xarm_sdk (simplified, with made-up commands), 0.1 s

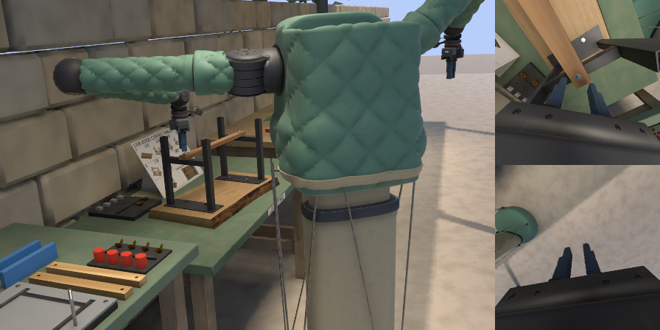R 506 -770 1222, 0 0 -100, 55 -84 0, 22. L 579 402 1024, 0 0 -100, -100 -8 0, 40. Base. Camera -1429 601 1491, 94 -22 -27, -24 -97 -6
right.set_servo_cartesian([506.1, -769.8, 1221.6, -179.9, -0.1, 33.1])
right.set_gripper_position(174)
left.set_servo_cartesian([578.6, 402.2, 1024.0, -179.9, 0.3, -85.6])
left.set_gripper_position(311)
base.move(0.0, 0.0, 0.0)

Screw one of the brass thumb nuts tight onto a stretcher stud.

right.set_servo_cartesian([505.7, -769.7, 1221.8, -179.9, -0.2, 33.1])
left.set_servo_cartesian([574.0, 424.6, 1027.2, -179.9, 0.3, -77.6])
base.move(0.1, 0.0, 0.0)
